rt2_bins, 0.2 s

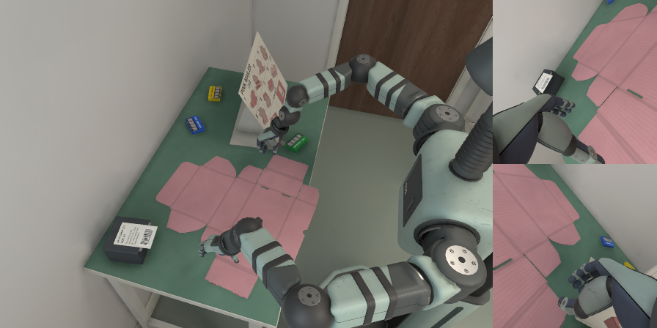R 545 -266 856, -21 3 -98, 97 -15 -21, 26, tips 13 20 104, 18 58 105, 3 59 105, -10 59 102. L 578 172 860, -10 1 -100, -98 15 10, 81, tips 13 10 103, 18 -89 104, 3 -89 105, -11 -90 102. Base. Camera 369 614 1830, 19 -62 -76, -96 -28 0

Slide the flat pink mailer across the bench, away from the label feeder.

0 128 128 122 128 128 128 171 128 128 128 128 128 128 128 128 128 128 128 128 128 128 122 128 128 128 0 128 128 128 128 128 128 128 128 128 128 128 128 128 128 128
